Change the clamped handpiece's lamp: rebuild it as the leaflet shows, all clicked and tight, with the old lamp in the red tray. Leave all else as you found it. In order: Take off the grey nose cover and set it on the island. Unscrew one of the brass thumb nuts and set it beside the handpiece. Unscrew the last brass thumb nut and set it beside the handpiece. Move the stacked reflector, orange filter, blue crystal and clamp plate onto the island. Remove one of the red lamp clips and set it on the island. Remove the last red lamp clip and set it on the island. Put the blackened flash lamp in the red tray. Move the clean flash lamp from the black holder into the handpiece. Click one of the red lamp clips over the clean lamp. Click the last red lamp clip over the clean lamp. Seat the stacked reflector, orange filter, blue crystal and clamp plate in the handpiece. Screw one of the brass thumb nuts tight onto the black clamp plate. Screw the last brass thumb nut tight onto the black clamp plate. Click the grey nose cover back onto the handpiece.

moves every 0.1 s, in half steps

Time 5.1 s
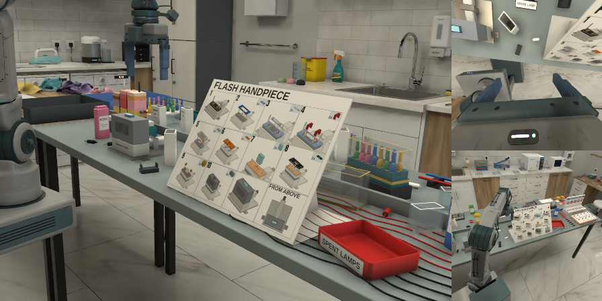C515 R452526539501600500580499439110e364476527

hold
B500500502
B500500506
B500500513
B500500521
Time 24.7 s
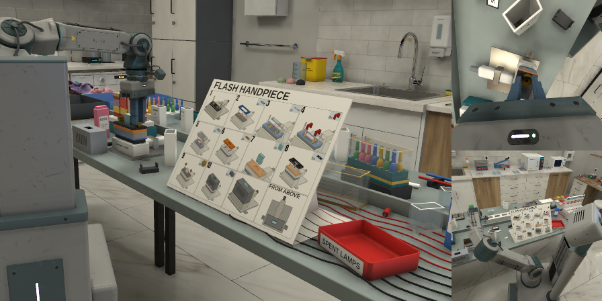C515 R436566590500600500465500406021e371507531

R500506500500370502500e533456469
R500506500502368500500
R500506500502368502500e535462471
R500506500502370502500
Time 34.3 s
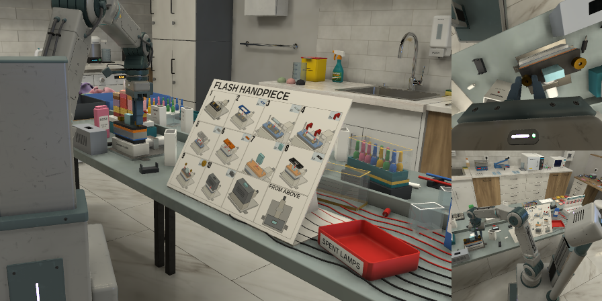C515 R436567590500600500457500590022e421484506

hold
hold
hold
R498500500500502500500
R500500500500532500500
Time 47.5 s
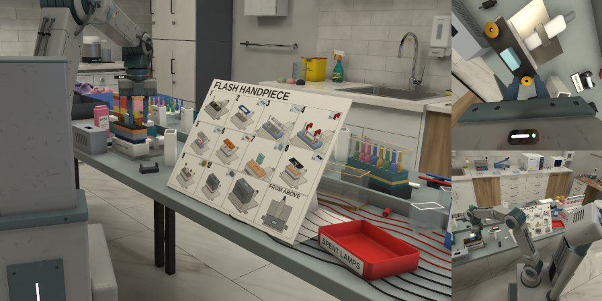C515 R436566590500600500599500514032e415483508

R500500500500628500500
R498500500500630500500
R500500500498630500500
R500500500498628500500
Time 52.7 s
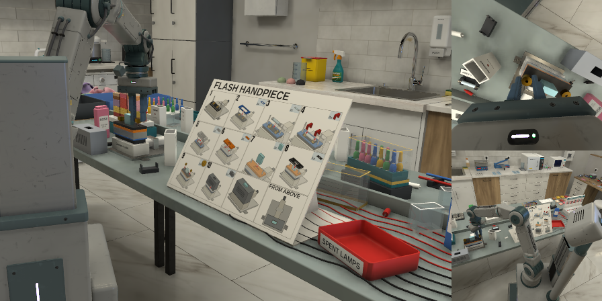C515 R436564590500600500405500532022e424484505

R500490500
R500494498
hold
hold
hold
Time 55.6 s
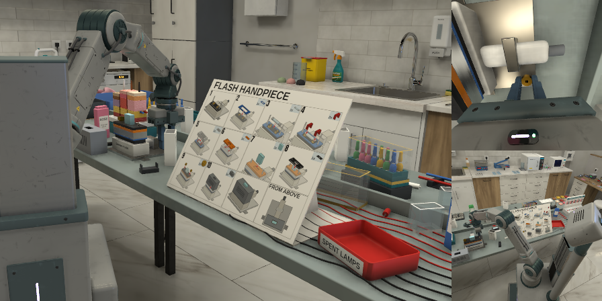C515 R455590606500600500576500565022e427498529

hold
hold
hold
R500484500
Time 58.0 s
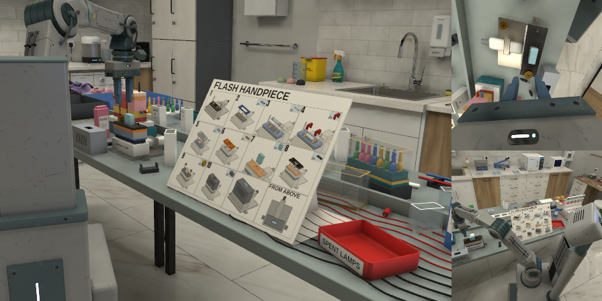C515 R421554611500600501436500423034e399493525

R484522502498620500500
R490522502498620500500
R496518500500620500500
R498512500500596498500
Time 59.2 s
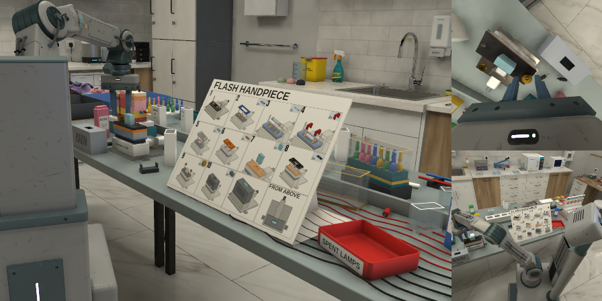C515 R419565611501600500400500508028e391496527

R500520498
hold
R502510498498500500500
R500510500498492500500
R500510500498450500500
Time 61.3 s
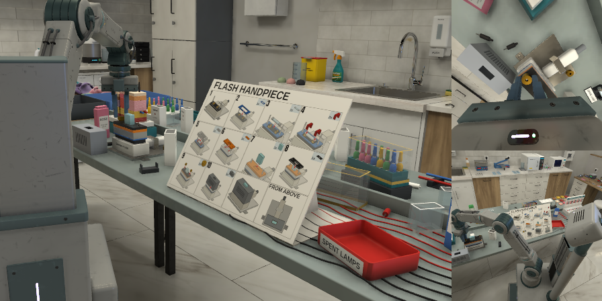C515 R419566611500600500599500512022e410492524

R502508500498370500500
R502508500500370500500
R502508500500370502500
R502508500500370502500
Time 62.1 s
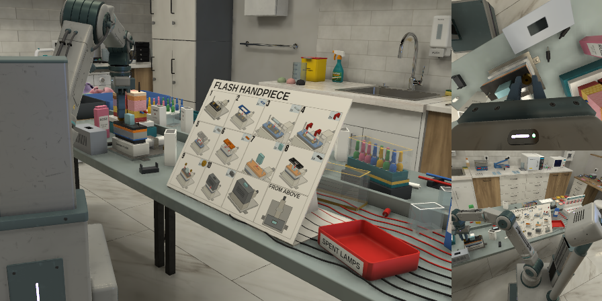C515 R419566611500600500455500590022e420493524

R502506500500370500500e534508501
R502506500500370500500
R502506498500378500500
R502506498500420500500
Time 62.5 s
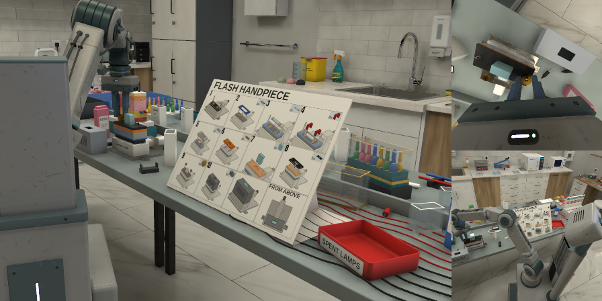C515 R418566611500600501403500523022e426494524

R502506498498466500500
R502506498498492500500
hold
hold
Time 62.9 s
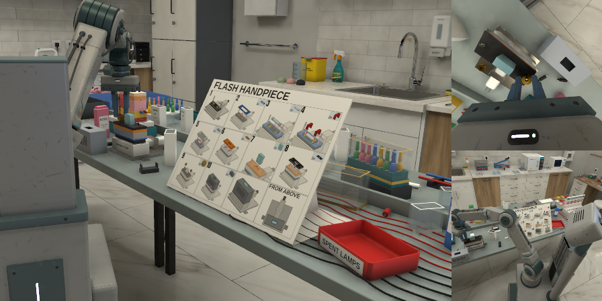C515 R418566611500600501400500508022e427494524

R500500500500500500500
hold
hold
hold
R500500500500500500510
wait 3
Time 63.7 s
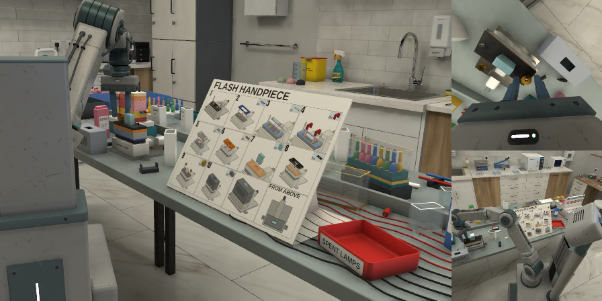C515 R418566611500600501400500508032e427494524

R502500500500518500500
R502504500498564500500
R502506498498606500500
R500504498500626500500
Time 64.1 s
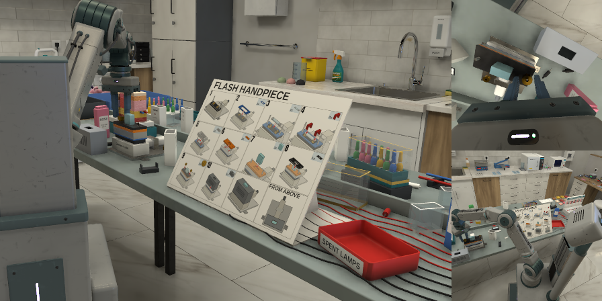C515 R419567611500600500411500545032e424494524

R500500498500630498500
R500500500500630500500
R500502502500628500500
R500500500500628500500
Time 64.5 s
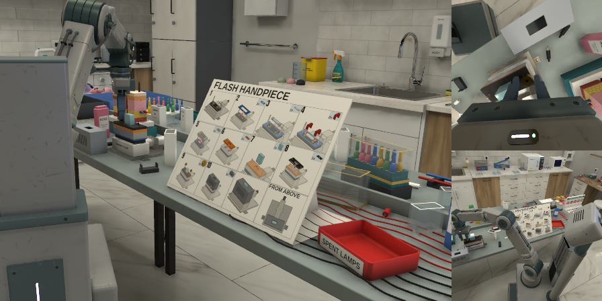C515 R419567611500600500469500595032e419493524

R498500500500628498500
R498500500498630498500
R500500500498630500500
R500500500500628500500
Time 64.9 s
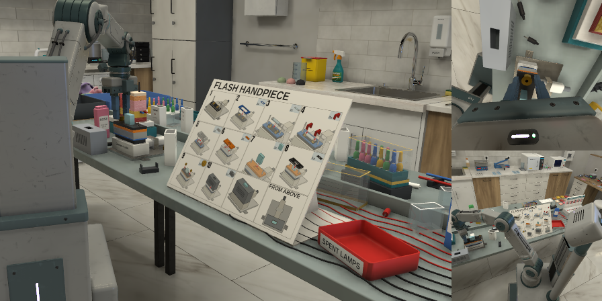C515 R419567611500600500564500577032e414493524

R500500500500628500500
R500500500500628500500
R500500500498630498500
R500500500498628498500
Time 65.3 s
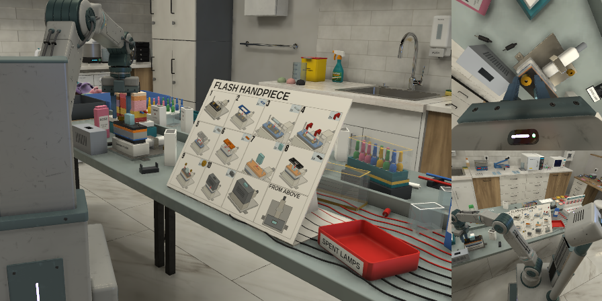C515 R419567611500600500600500498032e409493524

R498500500500628500500
R502502500500628500500
R502500498500630500500
R500500500498630498500
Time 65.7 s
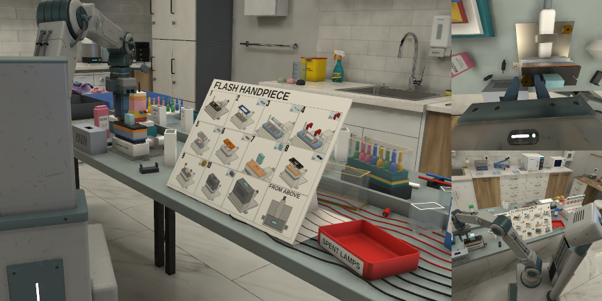C515 R419567611500600500561500421032e405493525

R498500500500628500500
R500500500500628500500
R500500500500628500500
R500500500498630498500
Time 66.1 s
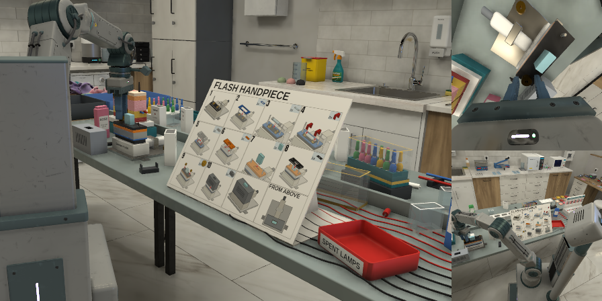C515 R419567611500600500487500401032e400494526

R500502500498610498480
R500500500500564500500
hold
hold
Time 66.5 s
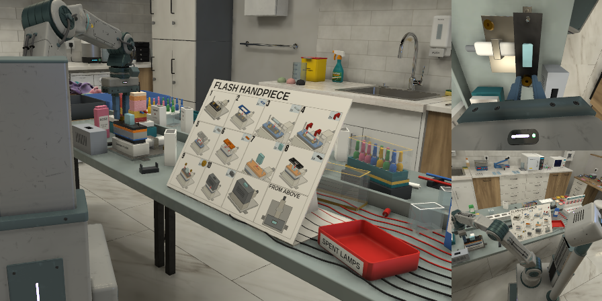C515 R419567611500600500431500427021e397495526

R500498500500482500500
R500498500500436500500
R500498500500394500500
R500498500500374500500
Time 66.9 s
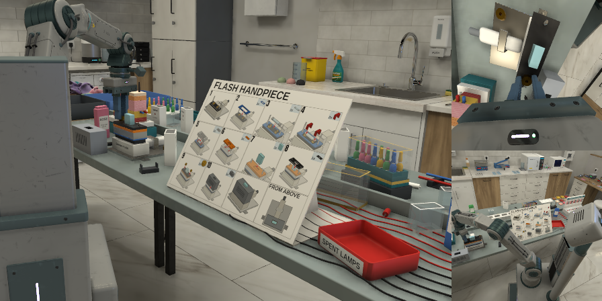C515 R419567611500600500464500407021e399494526

R500498500502372502500
R500498500502370502500
R500498500500370502500
R500498500500370500500
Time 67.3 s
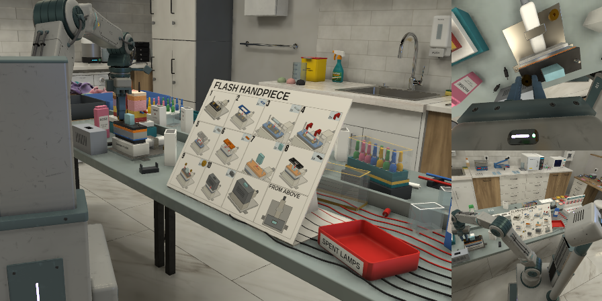C515 R419567611500600500551500414021e404493525

R500498500500372500500
R502498500502372500500
R502498500502372502500
R502498500500370502500
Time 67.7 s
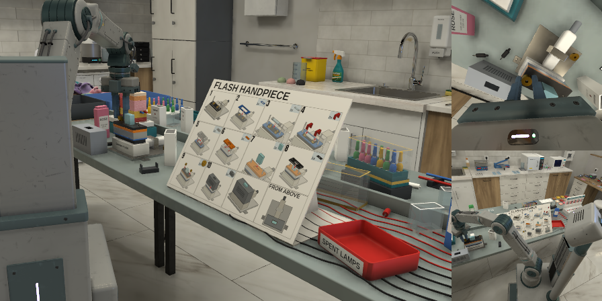C515 R419567611500600500599500486021e409493524

R502498500500370500500
R500498500500372500500
R500498500500372502500
R502498500500372502500
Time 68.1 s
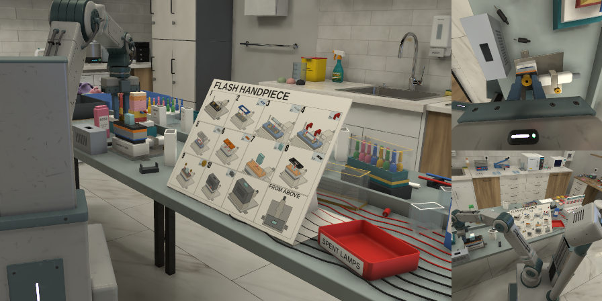C515 R419567611500600500573500568021e413493524

R502498500502370502500
R502498500502370500500
R502498500500370500500
R500498500500372500500
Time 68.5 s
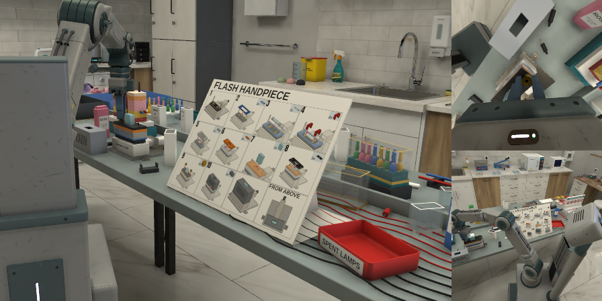C515 R419567611500600500491500600020e418493524

R500498500500390500500
R500498500500436500500
hold
hold
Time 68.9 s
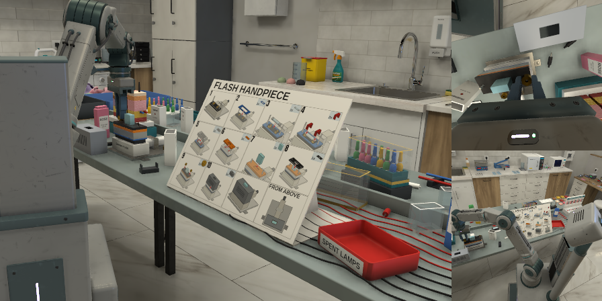C515 R419567611500600500444500583020e421493524

hold
R500498498500500500500
R500498498500500500512
hold
hold
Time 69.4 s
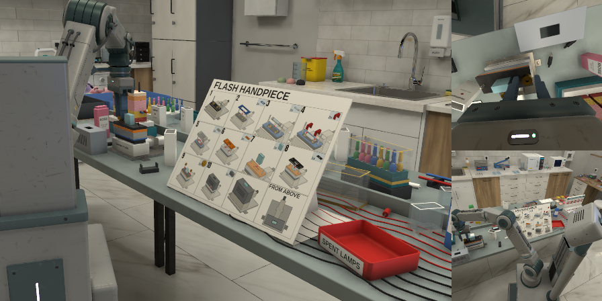C515 R419566611500600500444500583032e421493524

hold
R500500500500518500500
R500500500500564500500
R500500500500606500500
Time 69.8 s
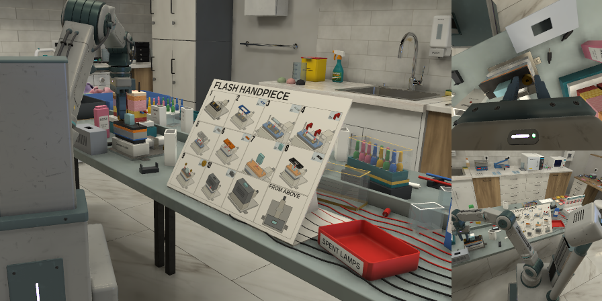C515 R419566611500600500460500592032e420493524

R500500500500626500500
R500500500500628500500
R500500500500628500500
R500500500500630500500
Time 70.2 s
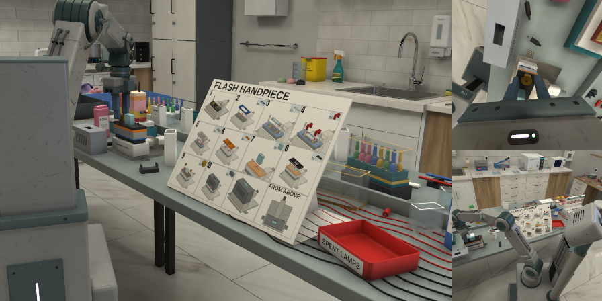C515 R419566611500600500555500584032e415492524

R500500500498630500500
R500500500498628500500
R500500500498628498500
R500500500500628498500
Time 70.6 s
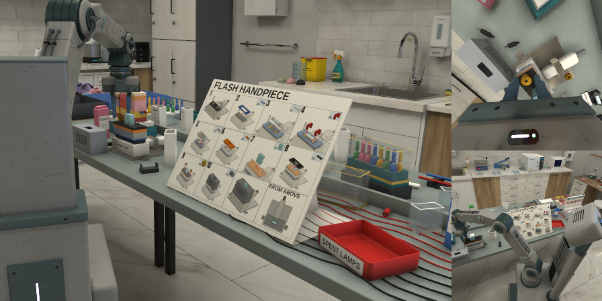C515 R419566611500600500598500520032e410492524

R498500500500630500500
R500500500500630500500
R500500500498628500500
R500500500498628500500
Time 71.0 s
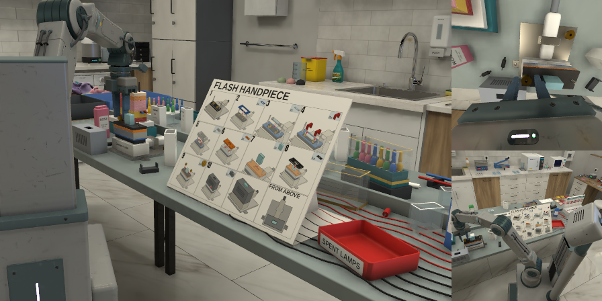C515 R419566611500600500569500428032e405493525

R500502500500628500500
R500500500500630498500
R500500500500630498500
R500500500498628500500
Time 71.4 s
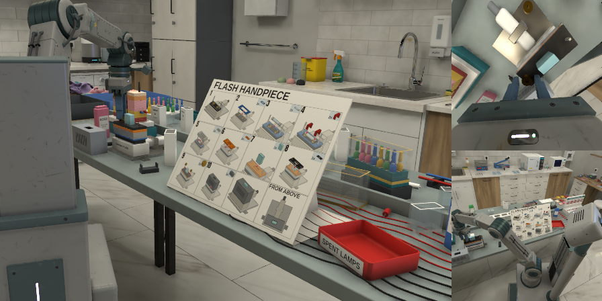C515 R419566611500600500486500401032e400494526

R500500498498628500500
R500500500500628500500
R498500502500630498500
R500500500500610498480
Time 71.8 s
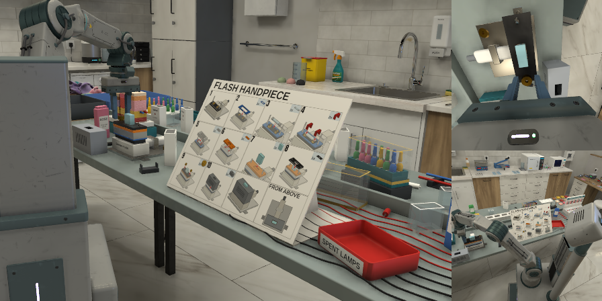C515 R419566611500600500414500448031e395495527

R500500500500564500500e494502502
R502500500500522500500
hold
R500500500500480500500
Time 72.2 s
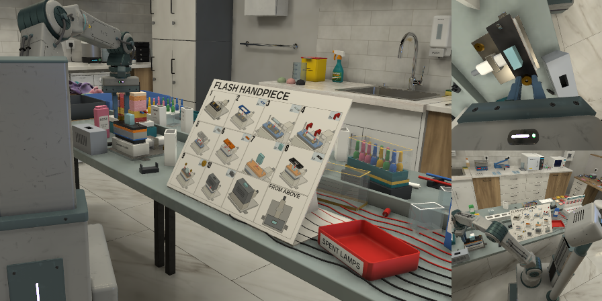C515 R419566611500600500407500464021e394495527

R500500500500436500500
R500500500500394500500
R502500500500374500500
R502500500500370502500
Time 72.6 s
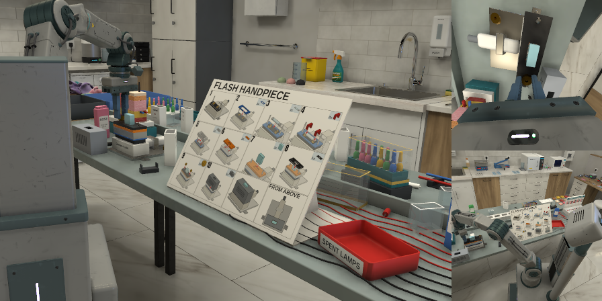C515 R419566611500600500454500411020e398494526

R502500500500372502500
R502500500500372502500
R502500500500372500500
R502500500502370500500
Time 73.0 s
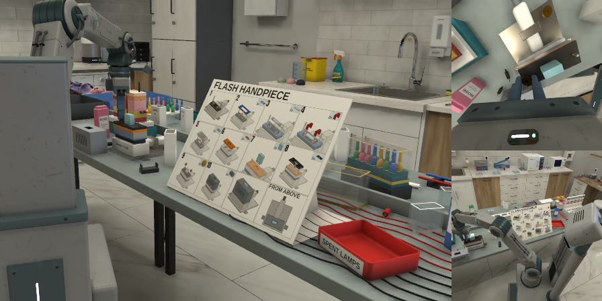C515 R418566611500600500540500409020e403493525

R502500500502370502500
R502500500500370502500
R502498500500372500500
R502498500500372500500
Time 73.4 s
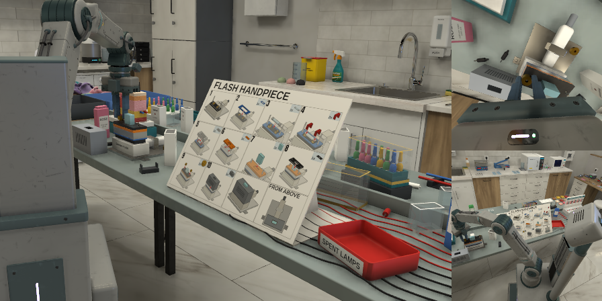C515 R419566611500600500593500464020e408493525

R502498500500372500490
R502498500500370502500
R502498500502370502500
R502498500502372502500
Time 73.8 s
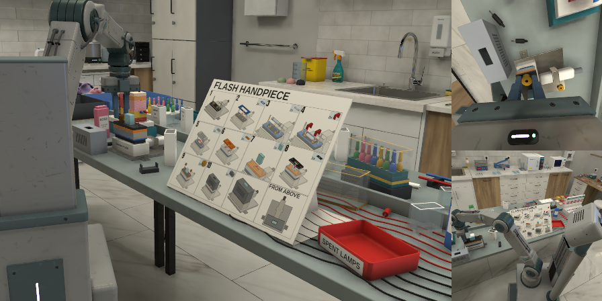C515 R419566611500600500586500551020e412493524

R500498500500372500500
R500498500500372500500
R500498500500370500500
R502498500500370502500
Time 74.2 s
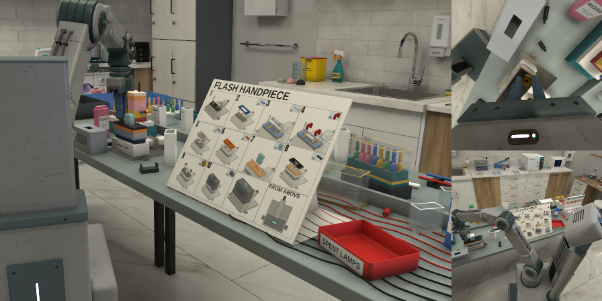C515 R419566611501600500503500600020e417493524

R502498500500370502500
R502498500500390502500
R502498500500436500500
hold
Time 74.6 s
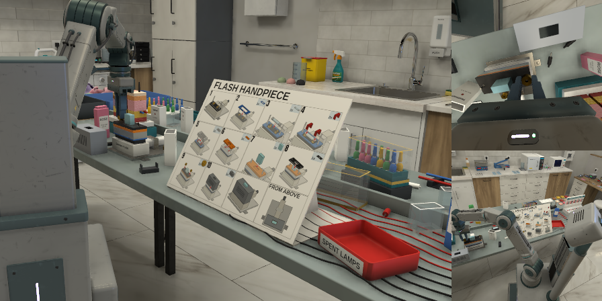C515 R419566611500600500444500583020e421493524

hold
R502498500500500500512
hold
R500498498500502500500
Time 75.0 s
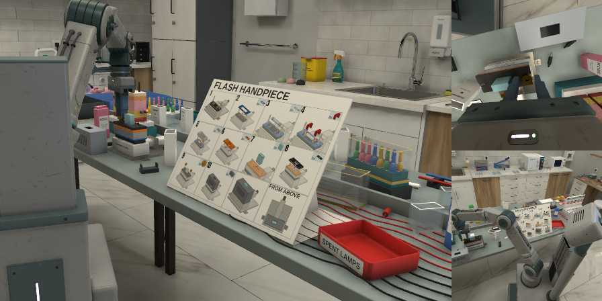C515 R419566611500600500444500583032e421493524

hold
R498500500500504500500
R500500500500540500500
R500500500500588500500
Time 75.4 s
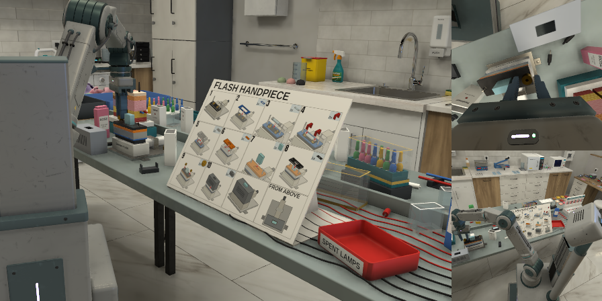C515 R419566611500600500459500591032e420493524

R498500500500620500500
R498500500500628500500
R500500500500630498500
R500500500498630498500
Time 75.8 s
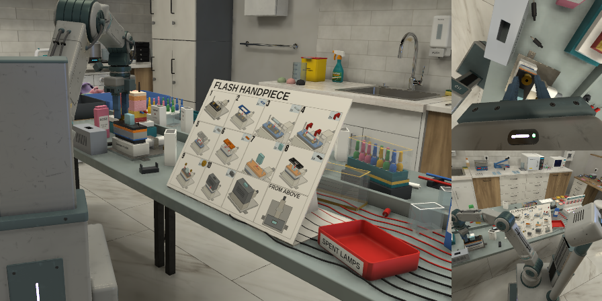C515 R419566611500600500535500594032e416492524

R500500500498628500500
R500502500500628500500
R502500500500628498500
R500500500500628498500
